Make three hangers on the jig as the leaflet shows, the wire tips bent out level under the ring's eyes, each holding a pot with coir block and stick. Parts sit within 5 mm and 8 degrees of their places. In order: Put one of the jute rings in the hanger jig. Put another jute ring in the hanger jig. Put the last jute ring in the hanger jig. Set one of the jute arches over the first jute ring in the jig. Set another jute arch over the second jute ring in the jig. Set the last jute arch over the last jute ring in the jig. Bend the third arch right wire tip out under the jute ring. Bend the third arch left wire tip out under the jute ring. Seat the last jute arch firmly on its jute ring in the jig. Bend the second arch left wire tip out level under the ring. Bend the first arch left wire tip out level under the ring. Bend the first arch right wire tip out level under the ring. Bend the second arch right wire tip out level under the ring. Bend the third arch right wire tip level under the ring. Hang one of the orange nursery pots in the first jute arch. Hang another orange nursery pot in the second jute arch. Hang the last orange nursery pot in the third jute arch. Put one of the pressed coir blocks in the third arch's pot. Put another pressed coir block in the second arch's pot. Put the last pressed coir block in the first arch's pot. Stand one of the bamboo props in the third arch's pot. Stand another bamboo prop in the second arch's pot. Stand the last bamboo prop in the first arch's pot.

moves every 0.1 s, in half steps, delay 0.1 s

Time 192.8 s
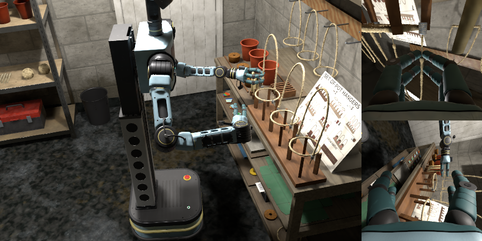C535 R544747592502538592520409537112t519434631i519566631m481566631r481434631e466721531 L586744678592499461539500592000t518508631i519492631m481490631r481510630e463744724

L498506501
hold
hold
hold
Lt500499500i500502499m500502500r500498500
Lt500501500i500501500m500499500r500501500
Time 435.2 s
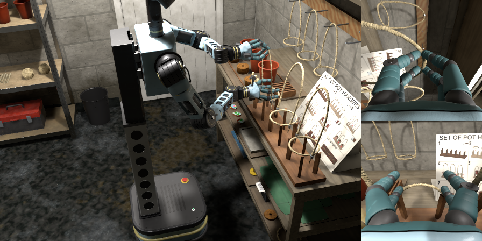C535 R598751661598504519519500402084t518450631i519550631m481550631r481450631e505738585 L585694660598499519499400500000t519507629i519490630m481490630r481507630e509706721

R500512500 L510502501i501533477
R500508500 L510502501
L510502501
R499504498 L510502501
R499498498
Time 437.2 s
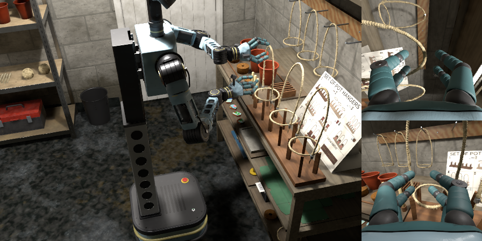C535 R571738660587488547548502412026t518480631i519522632m481521631r481478631e497740562 L583695659598500518500400500050t519533631i519467631m481467631r481533631e509706722

R472472523486442448500t500509498i500487496m500487496r500513496 L472498496
R470482513469448447500t500503499i500494498m500495498r500505498 L472500496
R469492499453462449500t500498501i500501501m500502501r500499501 L472500496
R469500490443472450500i500505502m500505502r500495502 L471500494
R469506483436482450500 L471500494
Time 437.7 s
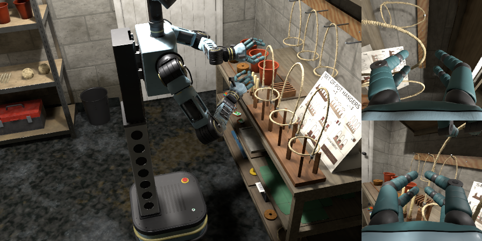C535 R565732665555470578573473438013t518485630i519514630m481514629r481486629e510729552 L578695658598500518500400500050t519533631i519467631m481467631r481533631e508707722

R467508480432486452500e503460442 L471500498502500499500
R469508479432488452500e483478452 L473506518511498496500
R466506485433488453500e436522475 L476514542525496492500
R464504486435488452500e392562506 L475524573540492486500
R468508482433490453500 L471534596554490482500
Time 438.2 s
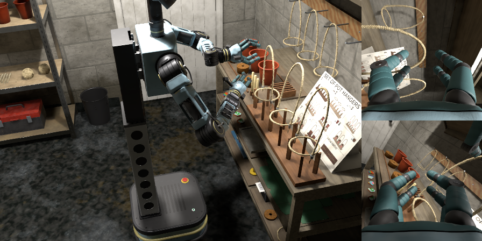C535 R559734662540494592561427469019t518482631i519518631m481518631r481482631e508725542 L573696660598497519498400494050t519533631i519467631m481467631r481533631e507707724

R483512471431488454500 L463550607566490482500
R502512468431484457500 L461566607575492489500
R535510465434476462500 L463588582576494504500
R564504462434468467500e603436486 L462610555574498519500e452488549
R588500460441462474500e613428499 L464624521567500535500
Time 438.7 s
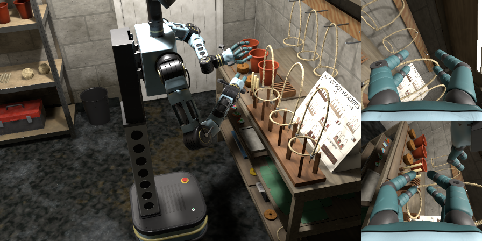C535 R556736657532527591535408515019t518482631i519518631m481518631r481482631e499729542 L567706680596479518490414451050t519533632i519467631m481467631r481533631e495703742

R595496460447460480500 L466630497560500543500
R585492466457464486500 L467632483555500551500
R568490474466472490500 L467634475552500553500
R541494483478482494500 L469634474551502556500
R520496491 L472632472552502553500
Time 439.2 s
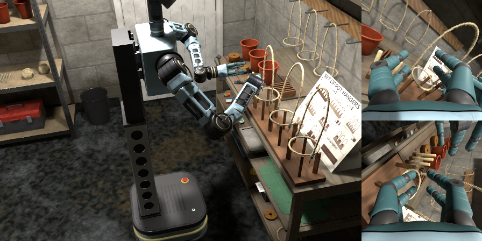C535 R573737650516555582513417553019t518482631i519518631m481518631r481482631e519717544 L560733680599501513511443418050t519533632i519467631m481467631r481533631e492706743

L481634476558504543500e527532452
L494634478561506529500e533536441
L509624483562510510500
L523608489560514495500
L526584494550516487500
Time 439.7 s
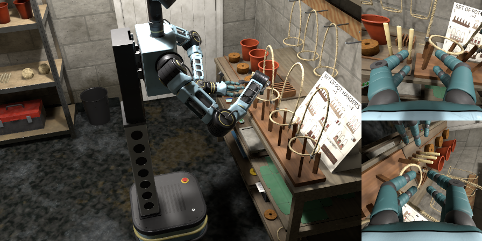C535 R576737648514559580510419558019t518482631i519518631m481518631r481482631e521716545 L558762676597520516519485403050t519533632i519467631m481467631r481533631e497713733

L523562496539514487500
L512538497524510490500
hold
hold
L500500500
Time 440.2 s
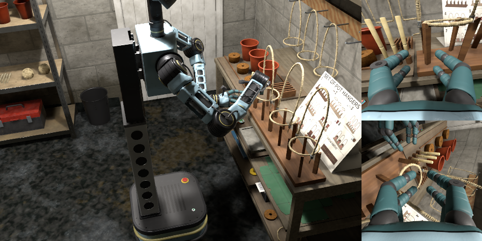C535 R576737649514559580510419558019t518482631i519518631m481518631r481482631e521716545 L562774674599508511510510401050t519533632i519467631m481467631r481533631e499718724

hold
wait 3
R498498501 L498500504
hold
hold
hold
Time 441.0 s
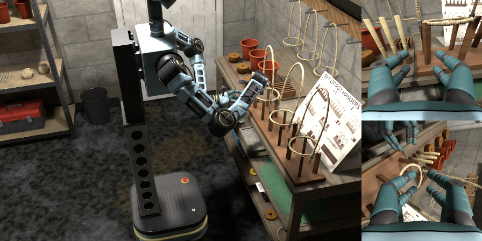C535 R576737649514559580510419558019t518482631i519518631m481518631r481482631e521716545 L562774675599509511510510401050t519533632i519467631m481467631r481533631e499718724

hold
B500498500
B500489500
R497500499 B500476500
B500463500
R500500488 B500453500
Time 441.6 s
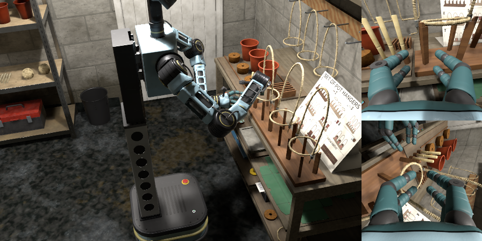C535 R577737643514559579510420559019t518482631i519518631m481518631r481482631e523716536 L563774669599509511510510401050t519533632i519467631m481467631r481533631e501718715

L500498493 B500446500
B501442500
B501442500
B500445500
B500451500
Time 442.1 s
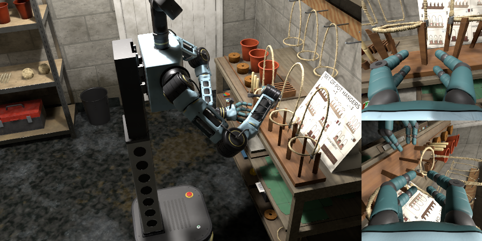C535 R584737612514559580510419558019t518482631i519518631m481518631r481482631e529716506 L570774638599509511510510401050t519533632i519467631m481467631r481533631e507718685

B500459500
B500470500
B500483500
hold
hold
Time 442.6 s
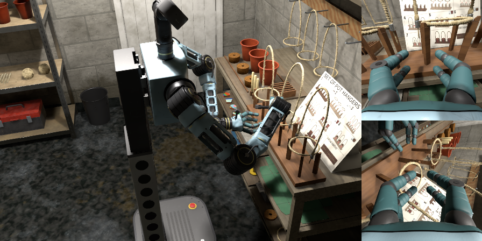C535 R587737595514559580510419558019t518482631i519518631m481518631r481482631e532716493 L573774621599509511510510401050t519533632i519467631m481467631r481533631e509718671

hold
hold
hold
hold
hold
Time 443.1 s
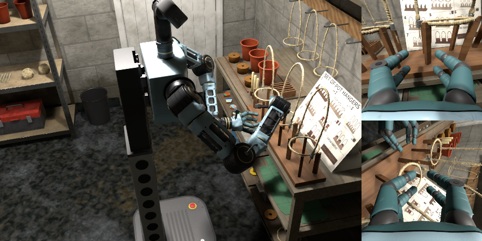C535 R587737596514559580510419558019t518482631i519518631m481518631r481482631e532716493 L573774622599509511510510401050t519533632i519467631m481467631r481533631e509718671

hold
R503508521500506500500
R513518541500512500500
R522530566500520500500
R527538582500524500500
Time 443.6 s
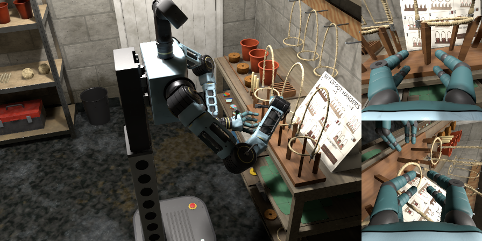C535 R587738598516559579512419558019t518482631i519518631m481518631r481482631e533717495 L573774622599509511510510401050t519533632i519467631m481467631r481533631e509718671

R528544590499528498500
R529542592501528497500 L500498500
R528534583501520497500 L514494496496504500500
R525524574 L531490493493506500500
R522516561499502498500 L544488492488508500500
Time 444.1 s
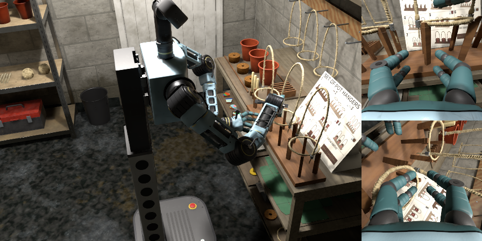C535 R594746615529559576521419555019t518482631i519518631m481518631r481482631e536722510 L573774621599509511510510401050t519533632i519467631m481467631r481533631e509718671

R518510550500496500500 L548488490487510498500
R512506537500490500500 L548488490487510498500
R508504525500488500500 L544490488490508499500
R503502517500488500500 L540494488493506500500
R501502513500488500500 L534496487
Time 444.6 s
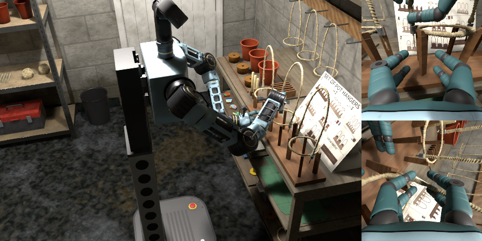C535 R598749625526559576519419556019t518482631i519518631m481518631r481482631e539721521 L583772620600508504504502400050t519533632i519467631m481467631r481533631e512716671

R499502510500488500500 L530498487
R499502505499490498500 L525500488
R498502504499492498500 L523500489
R497500502502492499500 L522500490
R497500502500492500500 L521500488
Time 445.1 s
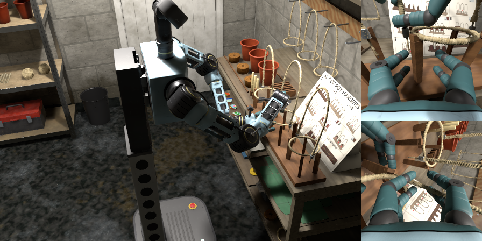C535 R598750628520559578514419557019t518482631i519518631m481518631r481482631e540719524 L590772617600509502502500400050t519533632i519467631m481467631r481533631e514716667

R497500502500492500500 L520500491
R495502503500492500500 L519500489
R496502500500494500500 L520500491
R496502500500494500500 L518502492
R496502500500494500500 L518502492
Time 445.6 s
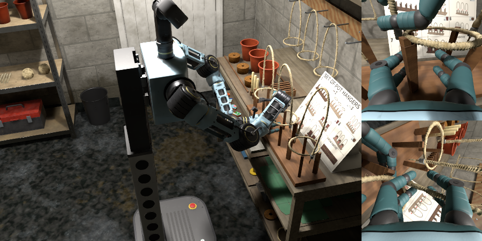C535 R598750628516559579512419558019t518482631i519518631m481518631r481482631e540719525 L594772615600508502502500400050t519533632i519467631m481467631r481533631e515716665

R496502500 L517500493
R495502499500496500500 L516500495
hold
hold
hold
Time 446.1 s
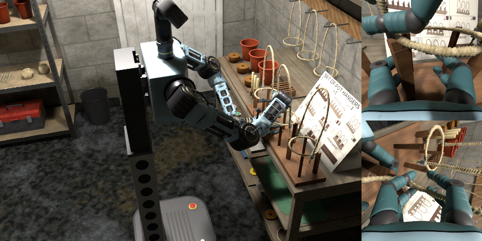C535 R597751628513559580510419558019t518482631i519518631m481518631r481482631e540719526 L598773614600509502502500400050t519533632i519467631m481467631r481533631e516716662

L499498498
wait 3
R499502498 Lt500501499i500499500m500499500r500501500
R498506497 L500498500t500503499i500497500m500497500r500503500
R500508496 Lt500503500
R499510494 Lt500504500i500495500m500495500r500505500
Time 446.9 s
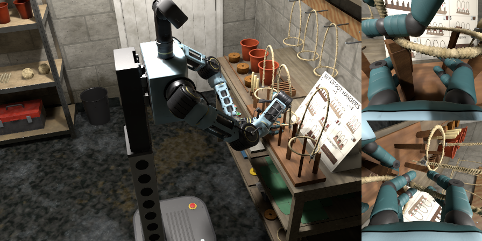C535 R597752628513559580510419558019t518482631i519518631m481518631r481483631e540719526 L598773613600509502502500400054t519535631i519465631m481465631r481535631e516716662

R499510494 L500498500497498499500
R499512494 L503498501496496500500t500505500i500493500m500495500r500505500
R499512494r500497501 L504498502496494500500i500492500
R499512494t500496501 L504496502496494500500t500505500i500489500m500495500r500505500
R498512497r500495501 L502496503493494500500i500487500m500496500r500504500
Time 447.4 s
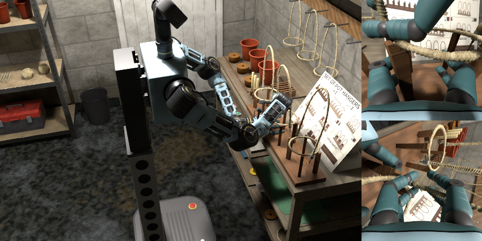C535 R597753627514559580510419558015t518486630i519518631m481518631r481486630e540719525 L599772613600509505505498400061t519541631i519464631m481459631r481541631e516717661

R498512497t501493501r500494502 L503494505490494499500i500486500
R498512497r500493502 Li500485499m500498500r500502500
Rt500491502r500492502 L503498505496496500500i500484499
Rt500490502 L501498506i500482499
Rt500489502r500491502 Li500481498
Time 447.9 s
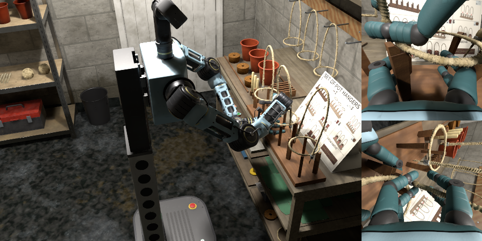C535 R597753627514559580510419558015t519486630i519518631m481518631r481485630e540719526 L599772613599509507508493401065t519543631i519462631m481456631r481544631e516717660

Rt500489502r500490502 Li500480498
Rt500488502 Li500480497
Rr500490502 L502498508497500499500t500503500i500476496m500497500r500503500
Rt500488502r500490502 L501498509i500475496
R497514495t500488503 L500496512495500499500t500505500i500474495m500496500r500504500
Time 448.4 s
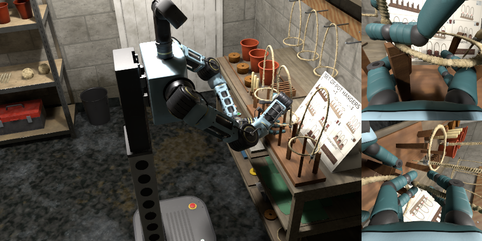C535 R597753627514559580510419558018t519484630i519518631m481518631r481483630e540719526 L599771613599509507508493401073t519545631i519457631m481455631r481546631e516717660

Rr500490502 L501496513495498499500i500475495m500497500
Rt500488503 L504496514t500504500i500474494m500496500r500504500
R497516495500498500500 L505496516497496499500
L503494517t500503500i500477494m500496500r500504500
Rt499488502r500490503 L502494515
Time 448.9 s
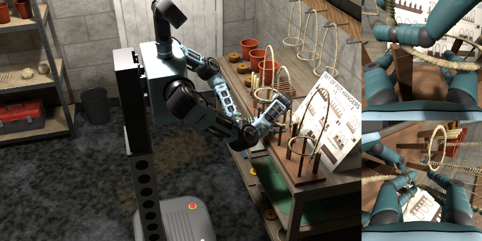C535 R597752627513559580510419558019t519483631i519518631m481518631r481483631e540719525 L599771615599508509510490401095t519551631i519439629m481450631r481550631e515717661

L500492512i500488496
L498496508i500510503
Li500518505
Rt500489502 Li500517505
Li500511502
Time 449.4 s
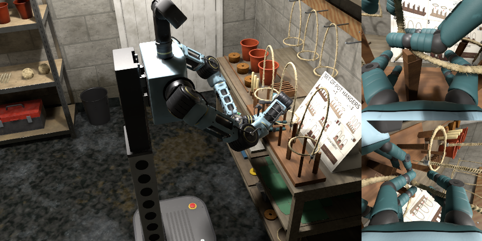C535 R597752627513559580510419558020t518481631i519518631m481518631r481482631e540719525 L599770617599508509510490401095t519552631i519440629m481448631r481552631e515717663

hold
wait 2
Rt501490501r500491501
L502500499
Rr500492501
hold
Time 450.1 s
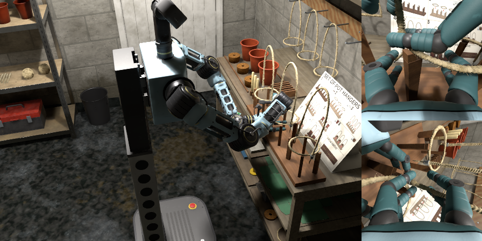C535 R597752627513559579510419558020t519482631i519518631m481518631r481482631e540719525 L599770617599508509510490401088t519552631i519448631m481448631r481552631e515717663

Rt500490502
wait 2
R497512499 L498500504t500497501i500505501m500504501r500496501
R497508499 L497502511t500492501i500513501m500512501r500488501
R497504502 L495508515501500502500t500482500i500528499m500527499r500473499
R497500502 L494514517503500501500t500480499i500531497m500530497r500470497
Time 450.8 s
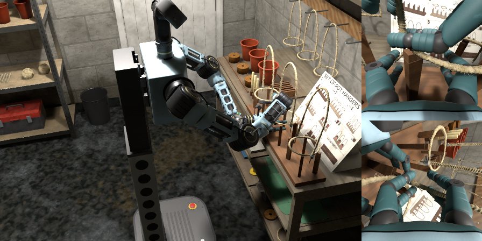C535 R597752627513559579510420559021t519481631i519518631m481518631r481481631e540719525 L599770617599508509510490401080t519549632i519452631m481452632r481548632e515716663

R497498502t500492501 L494520513503502501500t500482498i500529495m500528495r500472495
R498496501t500495501r500495501 L494522506t500507500i500487500m500488500r500512500
R497496499t500504499i500496499m500496499r500504499 L497522495i500474501m500479501r500521501
R497496499t500511497i500490496m500490497r500513496 L498516485502502499500t500502500i500486501m500489501r500511501
R498496501t500517494i500483493m500483493r500521492 L501508481504504500500t500503500i500492500m500491500r500509500
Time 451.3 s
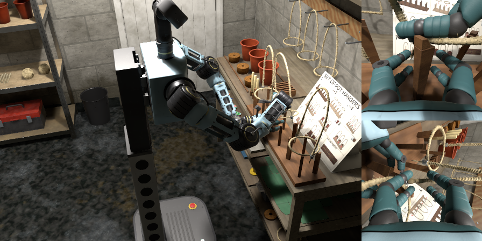C535 R597752627513559579510420559025t519476632i519517631m481517631r481477632e540719525 L598774620599509508509491401056t519538632i519466631m481468631r481532631e514718663

Rt500502500i500504501m500504501r500501500 L500500477i500499500
Ri500509503 L502490476504504500500m500495500r500505500
R498498501 L503484477
R498498501 L503480482503502501500e511486496
Rt500499500 L502480487
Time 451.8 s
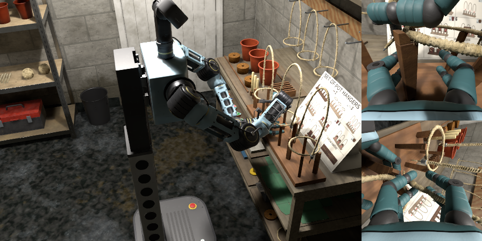C535 R597751627513559580509419558017t519483631i519516631m481516630r481484630e540719525 L599774615599508506507494400065t519541632i519459631m481459631r481541631e515718661

L500484493
hold
hold
hold
hold
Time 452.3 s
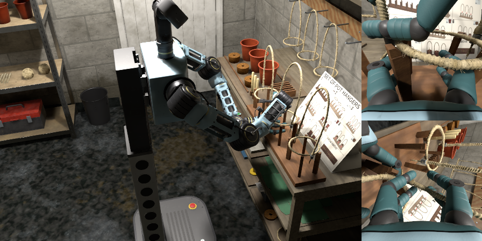C535 R597751628513559580509419558019t519482631i519518631m481518631r481482631e540719526 L599771614599509506506494400065t519541632i519459631m481459631r481541631e516716661

hold
hold
L497498502
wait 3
R500498500
R503498501
R505498501
